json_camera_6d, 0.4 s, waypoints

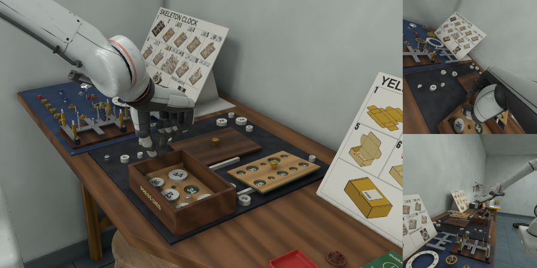R -96 25 953, 0 82 57, 49 -50 71, 7, tips 21 45 177, 22 86 178, 9 62 106, -14 57 94, -30 56 85. Base. Camera 555, 1 -89 -45
{"arm": {"position": [-0.096, 0.025, 0.953], "rotation": [-0.872, -0.277, 0.403, 0.489, -0.501, 0.714], "gripper": 0.007, "thumb": [0.021, 0.045, 0.177], "index": [0.022, 0.086, 0.178], "middle": [0.009, 0.062, 0.106], "ring": [-0.014, 0.057, 0.094], "little": [-0.030, 0.056, 0.085]}, "base": [0.000, 0.000, 0.000]}

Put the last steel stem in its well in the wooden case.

{"arm": {"position": [-0.178, 0.017, 1.008], "rotation": [-0.997, -0.062, 0.055, 0.078, -0.491, 0.868], "gripper": 0.007, "thumb": [0.022, 0.045, 0.177], "index": [0.022, 0.086, 0.179], "middle": [0.009, 0.062, 0.105], "ring": [-0.014, 0.057, 0.094], "little": [-0.029, 0.056, 0.084]}, "base": [0.000, 0.000, 0.000]}
